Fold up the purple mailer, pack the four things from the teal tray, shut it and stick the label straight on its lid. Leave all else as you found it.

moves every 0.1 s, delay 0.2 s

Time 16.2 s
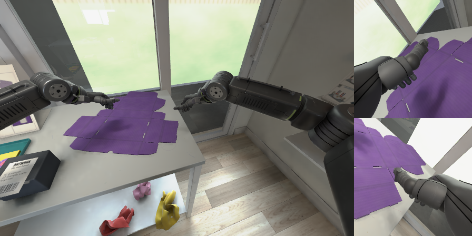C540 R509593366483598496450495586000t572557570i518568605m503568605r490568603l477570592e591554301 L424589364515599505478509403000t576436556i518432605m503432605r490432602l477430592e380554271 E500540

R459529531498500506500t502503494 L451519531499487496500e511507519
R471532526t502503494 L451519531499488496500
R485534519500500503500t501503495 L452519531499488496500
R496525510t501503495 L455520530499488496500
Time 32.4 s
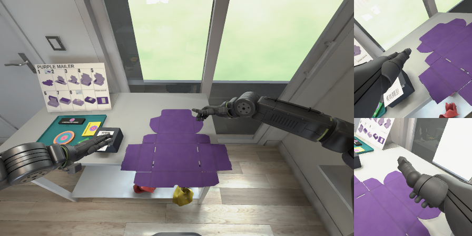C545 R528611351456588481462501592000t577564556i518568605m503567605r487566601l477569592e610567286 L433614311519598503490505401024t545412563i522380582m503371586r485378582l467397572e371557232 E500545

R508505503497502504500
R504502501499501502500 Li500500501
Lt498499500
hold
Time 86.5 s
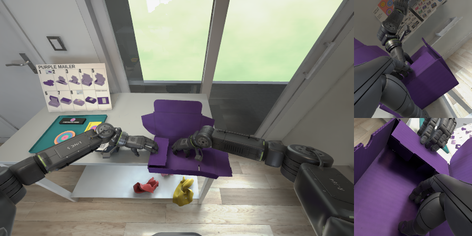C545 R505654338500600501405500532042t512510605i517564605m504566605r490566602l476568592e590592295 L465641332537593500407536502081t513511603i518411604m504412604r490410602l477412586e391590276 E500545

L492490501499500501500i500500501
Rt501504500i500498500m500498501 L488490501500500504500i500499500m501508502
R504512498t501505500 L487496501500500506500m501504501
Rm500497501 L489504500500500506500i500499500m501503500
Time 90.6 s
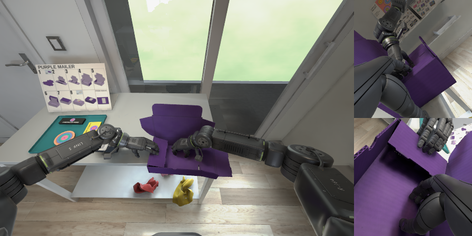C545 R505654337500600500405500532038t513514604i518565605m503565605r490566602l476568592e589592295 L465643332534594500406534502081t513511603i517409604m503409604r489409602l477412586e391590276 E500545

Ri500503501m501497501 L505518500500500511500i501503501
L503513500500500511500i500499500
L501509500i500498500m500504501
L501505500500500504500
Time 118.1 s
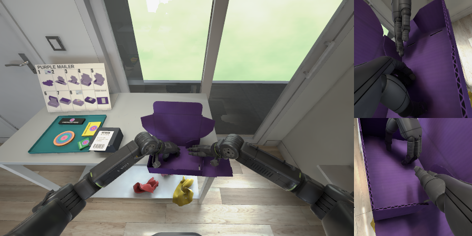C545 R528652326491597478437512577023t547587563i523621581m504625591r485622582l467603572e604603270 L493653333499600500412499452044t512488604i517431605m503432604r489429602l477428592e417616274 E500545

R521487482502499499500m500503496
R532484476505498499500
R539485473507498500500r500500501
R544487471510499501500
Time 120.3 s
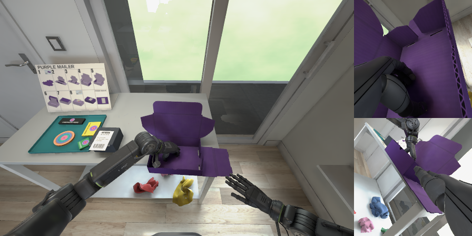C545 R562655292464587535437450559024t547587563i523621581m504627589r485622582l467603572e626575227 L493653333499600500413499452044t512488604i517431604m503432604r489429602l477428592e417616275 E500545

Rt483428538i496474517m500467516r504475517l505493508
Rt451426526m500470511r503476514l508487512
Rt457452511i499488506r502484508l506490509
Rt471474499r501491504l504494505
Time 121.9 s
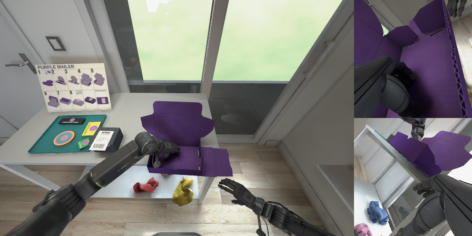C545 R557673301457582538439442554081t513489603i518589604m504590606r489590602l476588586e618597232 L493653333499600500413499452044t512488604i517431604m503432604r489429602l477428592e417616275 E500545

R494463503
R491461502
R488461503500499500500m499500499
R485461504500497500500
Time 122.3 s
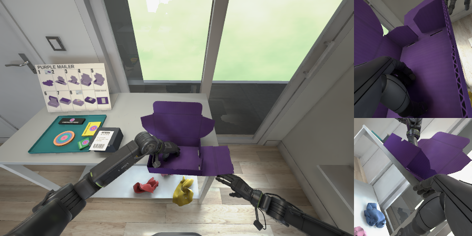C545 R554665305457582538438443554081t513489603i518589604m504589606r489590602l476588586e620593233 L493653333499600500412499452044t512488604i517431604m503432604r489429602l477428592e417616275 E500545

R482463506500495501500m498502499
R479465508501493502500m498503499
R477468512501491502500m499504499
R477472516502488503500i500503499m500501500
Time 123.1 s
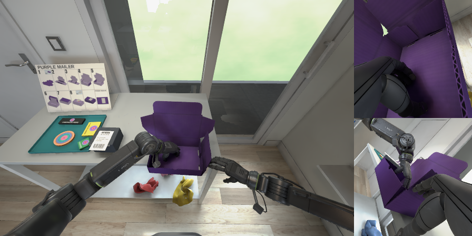C545 R541641311449580532432440542081t513489603i517587605m503590605r489590602l476588586e625582244 L493653333499600500413499452044t512488604i517431604m503432604r489429602l477428592e417616275 E500545

R485495531500477500500i501505498
R481496529499478497500
R475496523498481492500i501506498
R473497517498487488500i500503499
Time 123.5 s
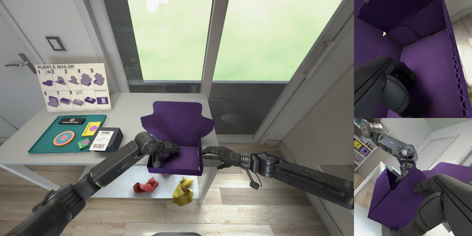C545 R536638321439577519426436522081t513489603i518587605m503590605r489590602l476588586e620584260 L493653333499600500413499452044t512488604i517432604m503432604r489429602l477428592e417616275 E500545

R483500510498493486500i499500500
R497504505499497486500m499502500
R508506501499499487500i500498501m499502501
R513507500499500488500m499500501
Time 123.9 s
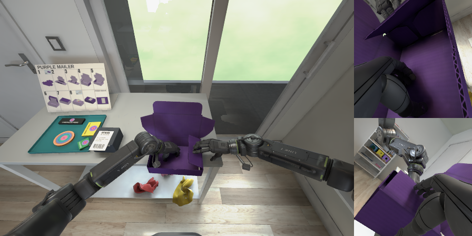C545 R529637327446584506417445509081t513489603i518591603m504589605r489590602l476588586e615583274 L493653333499600500412499452044t512489604i517432604m503432604r489429602l477428592e417616274 E500545

R514506499499500489500m500497501
R513506499499500489500m500495501
R505508500499500490500m500494501
R496510501499500492500m500493501
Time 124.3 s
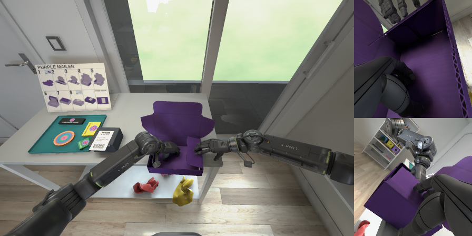C545 R533639327458591504410458508081t513489603i518590604m503595605r489590602l476588586e615578276 L493653333499600500412499452044t512488604i517431604m503432604r489429602l477428592e417616275 E500545

R489512501m500492501
R488511501m500492502
R490508500i500498501m500494502
hold
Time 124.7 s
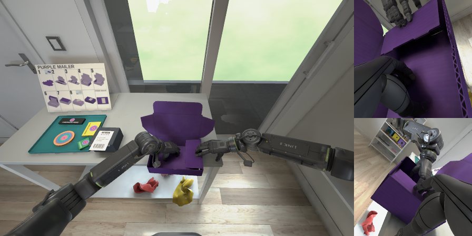C545 R534642327467594504406467508081t513489603i518590604m503591605r489590602l476588586e614576278 L493653333499600500412499452044t512488604i517431604m503432604r489429602l477428592e417616275 E500545

hold
Rm501496501
hold
R498503500
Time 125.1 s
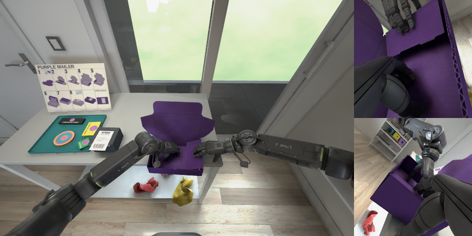C545 R532644328467594504406467509081t513489603i518589604m503589605r489590602l476588586e613577279 L493653333499600500412499452044t512488604i517431604m503432604r489429602l477428592e417616275 E500545

R496507500499500496500
R495512500499500492500i499499500m500497501
R495514500499500490500
R497514500499500490500m500497501
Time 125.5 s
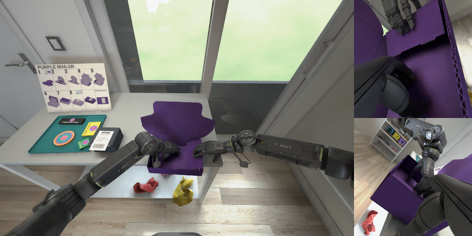C545 R532644328468595503406468509081t513489603i518589604m503589605r489590602l476588586e613577280 L493653333499600500412499452044t512488604i517431604m503432604r489429602l477428592e417616275 E500545

R499510500499500493500
hold
hold
Ri501499500
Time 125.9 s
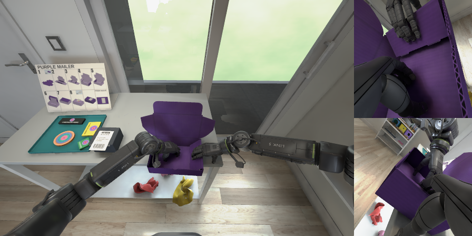C545 R531649327478598502403478509081t513489603i517589604m503590606r489590602l476588586e611575284 L493653333499600500412499452044t512488604i517431604m503432604r489429602l477428592e417616275 E500545

Rm500497500
hold
Rt500508501i500495502m500499500r500496500l500497502
Rt500510501m499500500r500495500
Rm499500500r500495500l500497502
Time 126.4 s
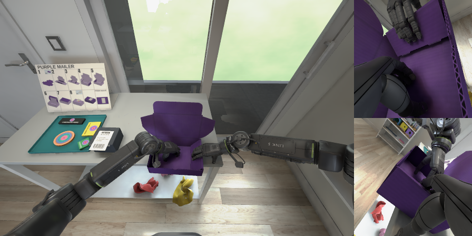C545 R531649327479598502403479509081t513490603i518589604m504589605r489590602l476588586e610575284 L493653333499600500412499452044t512488604i517431604m503432604r489429602l477428592e417616275 E500545

Rt500506500i500497501m500501500r500501500l500496502
Rt500506500m501500500
Rt500507500l500497502
Rt499507500l500502499
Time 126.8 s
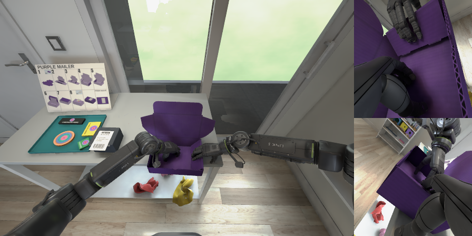C545 R531649327479598502403479509075t513500604i518587605m503590605r489588602l476583588e610575284 L493653333499600500412499452044t512488604i517431604m503432604r489429602l477428592e417616275 E500545

Rt499508500
Rt500511500
Rt500511500
Rt500511500
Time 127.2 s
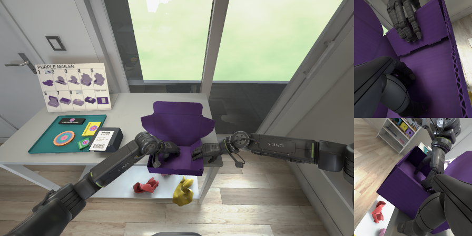C545 R531649327479598502403479509067t512509604i518588605m504590605r489589602l476584588e610575284 L493653333499600500412499452044t512488604i517431604m503432604r489429602l477428592e417616275 E500545

Rt500509500
Rt500508500
Rt500507500
hold
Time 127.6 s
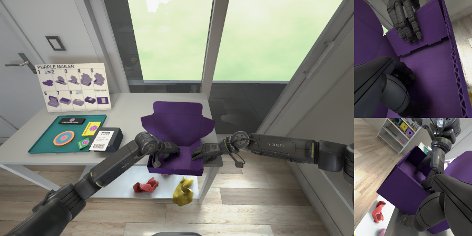C545 R531649327479598502403479509054t513522604i518588605m504590605r489589602l476584588e610575284 L493653333499600500412499452044t512488604i517431604m503432604r489429602l477428592e417616275 E500545

Rt500504500
Rt500503500
hold
Rt500502500
Rt500502500
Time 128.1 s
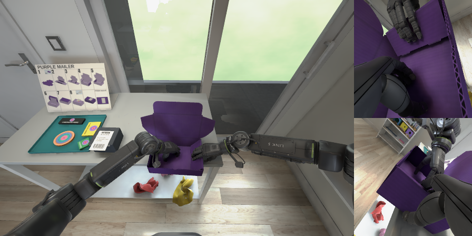C545 R531649327479598502403479509048t513529604i518588605m504590605r489589602l476584588e610575284 L493653333499600500412499452044t512488604i517431604m503432604r489429602l477428592e417616275 E500545

hold
Rt500502500
Rt500502500
hold
Rt500502500
Rt500502500
Rt500502500
Rt500503500
hold
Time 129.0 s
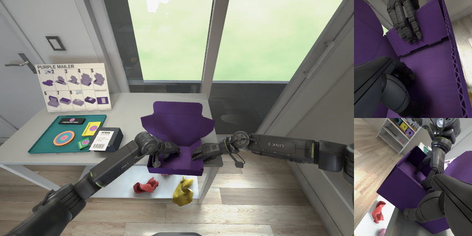C545 R531649327479598502403479509043t513533605i518588605m504590605r489589602l476584588e610575284 L493653333499600500412499452044t512488604i517431604m503432604r489429602l477428592e417616275 E500545

Rt500500499i500496501m500499500r500499500l500499500
Rt501508496i500492502m500496501r500498501
Rt502517491i500486503m500493501r500496501l500498501
R500501500t503525486i500480503m500490501r500495501l500498501
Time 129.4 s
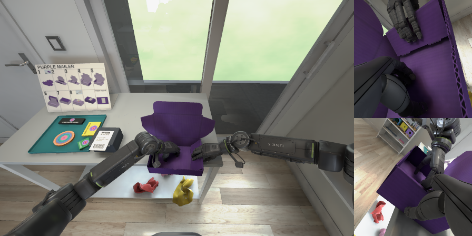C545 R531649327479598502403479509040t513536604i518587605m504589605r489588602l477583588e610575284 L493653333499600500412499452044t512488604i517431604m503432604r489429602l477428592e417616275 E500545

Rt502518489
Ri500488501l500498501
Rt502515491m500498500r500498500l500496502
hold
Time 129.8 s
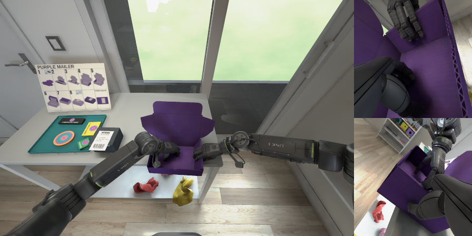C545 R531649327479598502403479509020t514546600i518576607m504580606r489583603l477583589e610575284 L493653333499600500412499452044t512488604i517432604m503432604r489429602l477428592e417616275 E500545

R497499500m500498500r500498500
R496498500t502516491r500498500
R494498500r500498500
R493498500t502517490i499492500r500498500l500497501
R492497500t503519489m500499499r500498500
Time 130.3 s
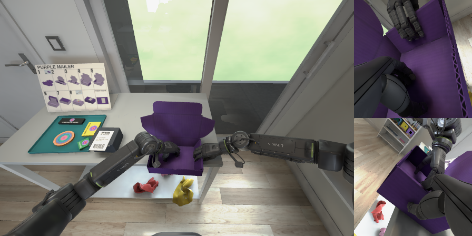C545 R531649327480598502402480509019t514545600i518575607m504577606r489581603l477581589e610574284 L493653333499600500412499452044t512489604i517432604m503432604r489429602l477428592e417616274 E500545

R492497501r500498500
Rt503520488i500493499r500498500
R495498501t503522487i500491499m500499500r500498500
Rr500498500
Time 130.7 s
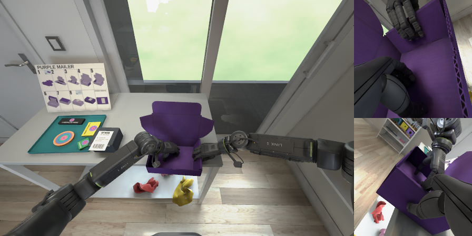C545 R529648327480598502403479509018t514544601i517574607m504576605r490579603l477578590e609574285 L492653333499600500413499451045t511491604i517434604m503433604r489429602l477428592e416616274 E500545

Ri500492500r500498500
Rr500498500
Rr500498500
Rr500497499
Rt498494503i500493500m499491500r500501500
Rt495472505i500488499m499491501r500501500
Rt494467504m499489499
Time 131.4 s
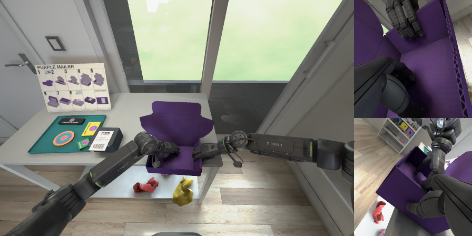C545 R529648327479598502403479509018t514544602i518573606m504575605r490575602l477578590e609574285 L492653333499600500413499451045t511491604i517434604m503433604r489429602l477428592e416616274 E500545

Rt494469501m500488497
Rt499496501i500494500m500488497
Rt502512500i500494499m500488496
Rt503518500i500493499m501488496
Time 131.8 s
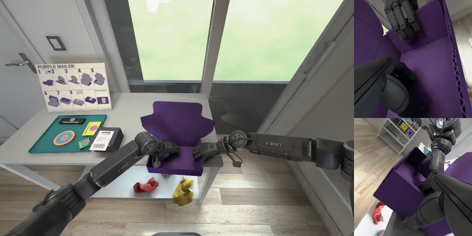C545 R529648327479598502403479509042t508511607i518565606m503565605r490576603l477578590e610574285 L493653333499600500412499452045t512489604i517433604m503432604r489429602l477428592e417616274 E500545

Ri500493499
Rt501506499i500493499
Ri500493499m500490497
hold
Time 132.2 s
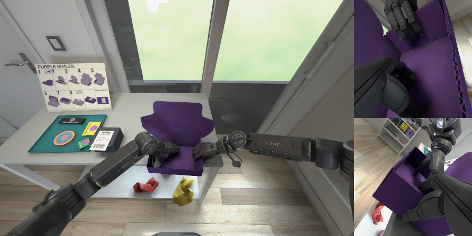C545 R528648327479598502403479509023t511527607i518563606m503563604r490576603l477578590e610574286 L493653333499600500412499452045t512489604i517432604m503432604r489429602l477428592e417616274 E500545

Ri500492498
hold
Ri500492498
Rt502513497i500498500m500501501r500497499l500492501
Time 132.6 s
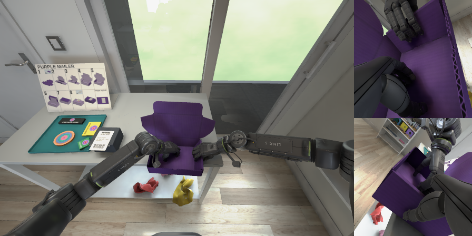C545 R528648327479598502403479509020t511529606i518561605m503562604r490576603l477578590e609574286 L493653333499600500412499452045t512489604i517432604m504431604r489429602l477428592e417616274 E500545

R503498500t503523492i499493499m501498500r500492499l500486501
R503497500t505532485i499487497m501494499r500487500l500483501
R501497500t505533483i499481495m501489497r500485500
Rt505530484i500479494m500488496
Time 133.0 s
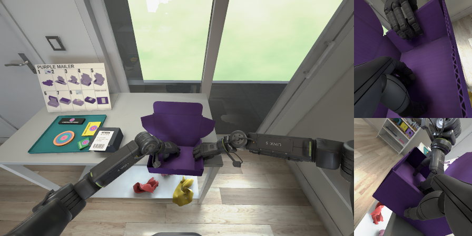C545 R529648327479598502403479509017t511534605i518563605m503564605r490570602l477567592e609574285 L493653333499600500412499452045t512489604i517432604m504431604r489429602l477428592e417616274 E500545

Rm500487496r500496499l500498500
Rt505531483i499480494r500496499
hold
hold
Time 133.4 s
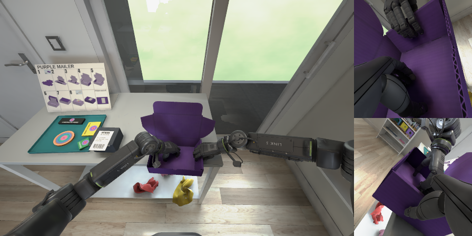C545 R529648327479598502403479509015t512534605i518562605m503563605r489563602l477562592e609574285 L493653333499600500412499452045t512489604i517432604m504431604r489429602l477428592e417616274 E500545

R500497500
R500496500
hold
hold
hold
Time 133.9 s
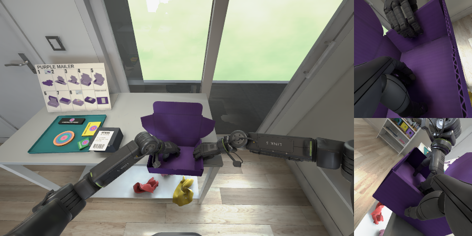C545 R529648327480598502403479509015t512534605i517562605m503563605r489563602l477562592e609573285 L493653333499600500412499452045t512489604i517432604m504431604r489429602l477428592e417616274 E500545

Rt504531483l501498500
hold
hold
hold
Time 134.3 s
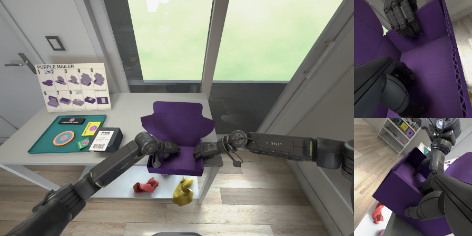C545 R529648327480598502403480509015t511534605i517562605m503562605r489563602l477562592e609573285 L493653333499600500412499452045t512489604i517432604m504431604r489429602l477428592e417616274 E500545

hold
hold
hold
hold
Rt504530484i500483495l500499500
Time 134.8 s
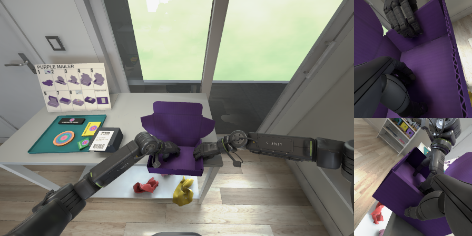C545 R529648327480598502403480509014t511535605i517561605m503562605r489562602l477562592e609573285 L493653333499600500412499452045t512489604i517432604m504431604r489429602l477428592e417616274 E500545

hold
hold
hold
hold
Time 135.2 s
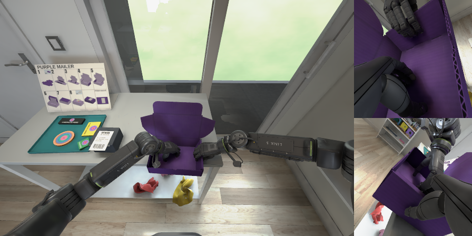C545 R529648327479598502403479509012t511535605i518559605m503560605r489562602l477561592e609573285 L493653333499600500412499452045t512489604i517432604m504431604r489429602l477428592e417616274 E500545

hold
hold
hold
hold
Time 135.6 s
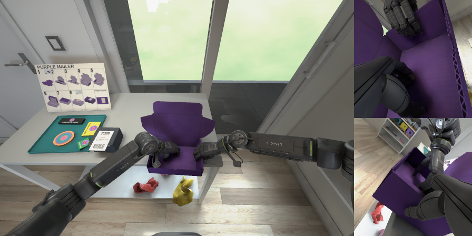C545 R529648327479598502403479509012t511535605i518559605m503560605r489561602l477561592e609573285 L493653333499600500412499452045t512489604i517432604m504431604r489429602l477428592e417616274 E500545

Rt503529485r501497500
hold
hold
hold
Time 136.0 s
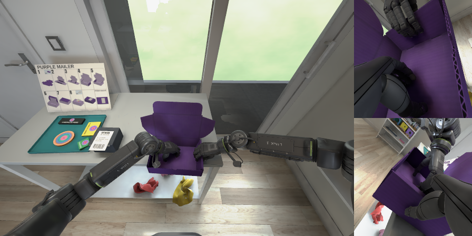C545 R529648327479598502403479509011t511535605i518559605m503560605r490561602l477561592e609573285 L493653333499600500412499452045t512489604i517432604m504431604r489429602l477428592e417616274 E500545

hold
hold
hold
hold
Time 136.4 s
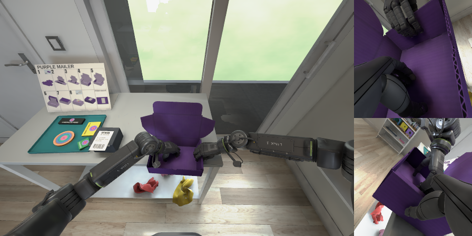C545 R529647327479598502403479509011t511535605i518558605m503559604r490560602l477561592e609573285 L493653333499600500412499452045t512489604i517432604m504431604r489429602l477428592e417616274 E500545

hold
hold
hold
hold
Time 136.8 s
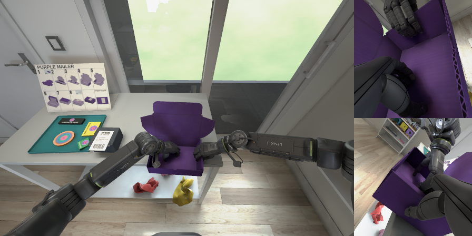C545 R529647327479598502403479509011t511535605i518558605m503559604r490560602l477561592e609573285 L493653333499600500412499452045t512489604i517432604m504431604r489429602l477428592e417616274 E500545

hold
hold
Rt503528485r500497499l500499500
hold
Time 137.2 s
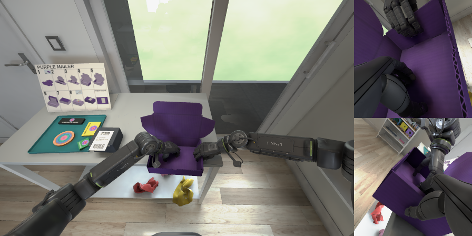C545 R529647327479598502403479509010t511535605i518558605m503559604r490560602l477561592e609573285 L493653333499600500412499452045t512489604i517432604m504431604r489429602l477428592e417616274 E500545

R500497500501500505500
R501497500501500510500
R501497500501500510500
hold
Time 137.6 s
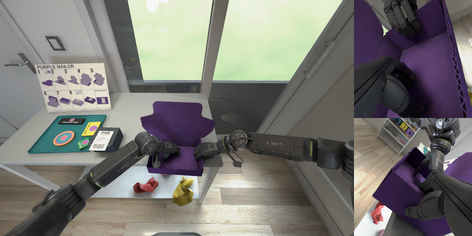C545 R529648327478598502403478509009t511536605i518557605m503558604r490559602l477561592e610574285 L493653333499600500412499452045t512489604i517432604m504432604r489429602l477428592e417616274 E500545

Rt503526487i500488496m500494497l500498500
hold
hold
Rt503529487i499488496m500494498
